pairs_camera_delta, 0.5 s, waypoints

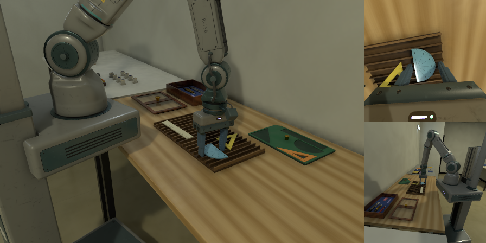R 88 81 822, -1 91 41, -88 19 -43, 62. Base. Camera 437, 0 -91 -41

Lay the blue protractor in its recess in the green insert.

position x=+0 y=-1 z=+0 grip=-14 | base forward=+0 left=+0 turn_left=+0.0
